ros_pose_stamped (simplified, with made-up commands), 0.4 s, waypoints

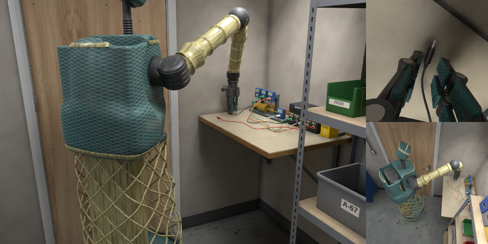R 819 -291 44, -1 0 -100, 89 -45 -1, 25. Base. Camera -1252 -855 564, 88 39 -28, 41 -91 -2
pose: {position: {x: 0.8195, y: -0.2912, z: 0.0439}, orientation: {x: -0.852, y: -0.524, z: 0.005, w: 0.002}}
gripper: {position: 0.0254}
base: {forward: 0.0000, left: 0.0000, turn_left: 0.000}

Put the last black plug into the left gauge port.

pose: {position: {x: 0.8187, y: -0.2912, z: 0.0180}, orientation: {x: -0.861, y: -0.509, z: 0.006, w: 0.001}}
gripper: {position: 0.0252}
